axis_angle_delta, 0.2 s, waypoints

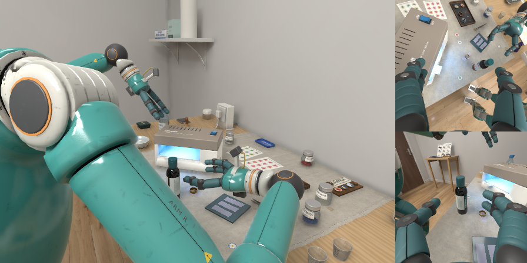R 366 -307 892, 25 95 -17, 97 -26 -1, 80, tips 0 -49 146, 12 48 147, -12 48 147. L 501 -112 1004, 7 -62 -78, -92 -34 19, 126, tips 0 75 145, 12 -74 147, -12 -74 147. Base. Camera -203 -515 1226, 88 34 -33, 36 -93 1

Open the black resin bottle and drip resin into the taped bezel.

right position: 0.2 0.7 -2.6; rotation: -0.99 0.10 0.11 0.2; gripper: 8.0; thumb: 0.0 0.0 0.0; index: 0.0 0.0 0.0; middle: 0.0 0.0 0.0
left position: -2.0 -4.1 -2.6; rotation: 0.71 -0.08 -0.70 5.0
base: 0.0 0.0 0.0
